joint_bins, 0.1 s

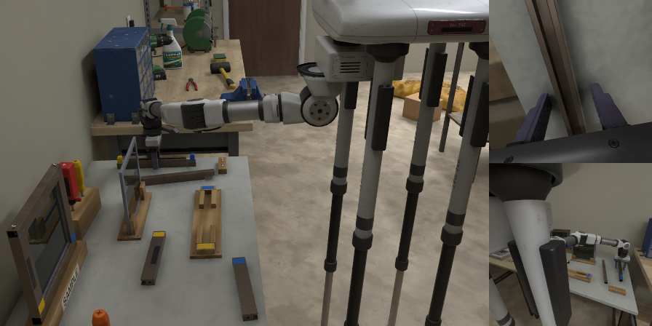R joints 5 84 102 59 89 76 116, 779 -365 19, 0 -1 -100, 0 100 -1, 52. Torso joints 671. Base. Camera 507 1308 852, -4 -89 -45, -100 5 -1

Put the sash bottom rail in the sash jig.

128 128 128 128 128 128 128 33 128 128 128 128
